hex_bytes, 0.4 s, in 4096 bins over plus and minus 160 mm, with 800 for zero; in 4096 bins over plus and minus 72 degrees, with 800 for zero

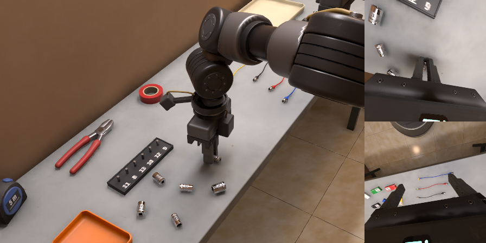R 319 486 854, 0 100 0, -60 0 -80, 110. L 23 617 612, 0 100 0, 45 0 89, 11. Camera 1429, -4 65 76, 100 6 0

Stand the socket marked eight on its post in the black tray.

8008018008008008000007D07C67BA8017FF4A1FFF
